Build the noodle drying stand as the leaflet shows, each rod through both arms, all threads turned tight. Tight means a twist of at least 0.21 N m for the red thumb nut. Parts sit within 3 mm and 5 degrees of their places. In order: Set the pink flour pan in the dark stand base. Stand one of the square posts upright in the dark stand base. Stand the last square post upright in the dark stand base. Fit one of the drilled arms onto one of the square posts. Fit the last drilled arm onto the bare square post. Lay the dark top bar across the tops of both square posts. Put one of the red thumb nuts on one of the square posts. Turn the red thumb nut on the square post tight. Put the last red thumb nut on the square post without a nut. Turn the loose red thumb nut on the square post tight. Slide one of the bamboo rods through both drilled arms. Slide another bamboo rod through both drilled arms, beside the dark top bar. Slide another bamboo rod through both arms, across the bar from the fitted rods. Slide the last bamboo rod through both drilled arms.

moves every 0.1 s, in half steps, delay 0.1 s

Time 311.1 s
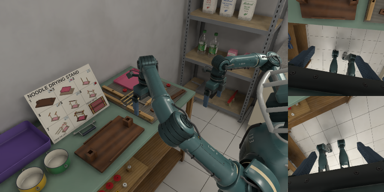C537 R587678472501600501574499567110e657635494 L504658435500600499574500567110e523619365

hold
R500496500 L500496500
R500488500e500488500 L500488500e500488500
R500476500e500476500 L500476500e500476500
R500466500e500464500 L500466500e500464500
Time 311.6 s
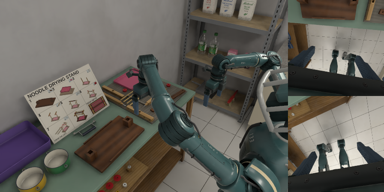C537 R587676472501600501574499567110e657635494 L504656435500600499574500567110e523618365

R500456500e500458500 L500456500e501458502
R500446500e499452498 L500446500e503454503
R500450500e499456498 L500450500e502456501
R500458500e500460500 L500456500e500458500
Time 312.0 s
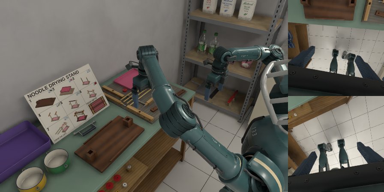C537 R587666472500600501574499567110e657626494 L504646435500600500574500567110e524610365

R500460500e500460500 L500460500e498458501
R500458500e500456500 L500458500e500458500
R500456500e500456500 L500458500e500458500
R500458500e500458500 L500458500e500458500
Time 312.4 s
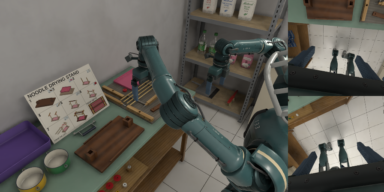C537 R587658472501600501574499567110e657617494 L504637435500600499574500567110e524601365

R500458500e500458500 L500458500e500458500
R500458500e500458500 L500458500e500458500
R500460500e500458500 L500460500e500458500
R500460500e500460500 L500460500e500458500
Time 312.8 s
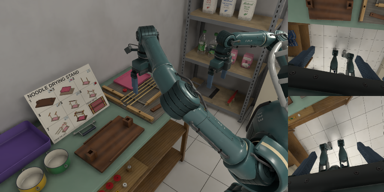C537 R587649472501600501574499567110e657608494 L504628435500600499574500567110e524592365

R500460500e500460500 L500460500e500458500
R500458500e500458500 L500458500e500458500
R500460500e500458500 L500458500e500458500
R500460500e500458500 L500458500e500458500
